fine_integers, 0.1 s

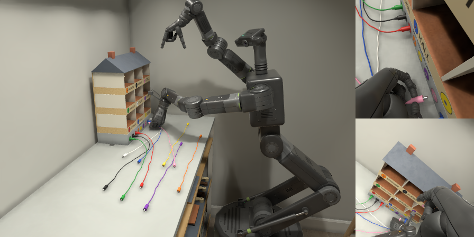R 497 82 497, 0 0 -100, 100 0 0, 72, tips 15 -12 123, 15 106 124, 6 44 74, -10 40 66, -21 39 60. L 667 -51 14, 48 -40 -78, 2 -88 47, 0, tips 17 -35 106, 22 -55 107, 6 -46 62, -10 -43 55, -22 -42 50. Base. Camera 156 1629 602, 19 -94 -30, -98 -20 -1
49744,8215,49736,-22189,-22187,49,7193,1510,-1229,12299,1534,10554,12376,598,4376,7439,-973,4016,6623,-2144,3919,5986,66716,-5135,1359,25882,1818,6492,32,1693,-3521,10576,2161,-5534,10729,641,-4572,6201,-991,-4333,5522,-2249,-4173,4997,0,0,0

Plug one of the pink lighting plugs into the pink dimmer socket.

49730,8221,49743,-22192,-22192,55,7189,1492,-1200,12307,1543,10564,12408,591,4366,7488,-976,4040,6627,-2096,3937,6036,67364,-5353,808,25885,2417,5873,0,1884,-4675,9944,2093,-4329,9949,643,-4572,6129,-998,-4339,5528,-2218,-4170,5000,16,-6,-2
